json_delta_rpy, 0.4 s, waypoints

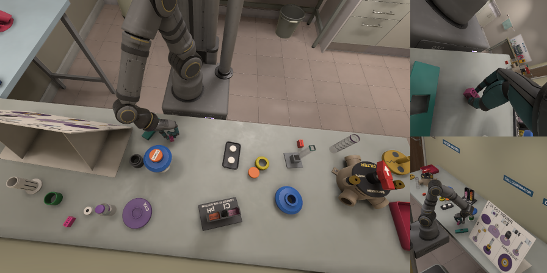R 307 -31 22, 20 8 -98, -37 93 0, 6, tips 13 26 104, 13 52 106, 5 36 63. Base. Camera 596 114 680, -42 -2 -91, -10 99 3

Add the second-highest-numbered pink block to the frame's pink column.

{"arm": {"rotation": {"roll": -0.2, "pitch": 0.5, "yaw": -0.6}, "grip": 0.00, "thumb": {"thumb_x": 1.4, "thumb_y": 12.1, "thumb_z": -3.8}, "index": {"index_x": 1.9, "index_y": -12.0, "index_z": -4.4}, "middle": {"middle_x": 0.0, "middle_y": 0.0, "middle_z": -3.0}}, "base": {"forward": -0.2, "left": 0.2, "turn_left": 0.0}}
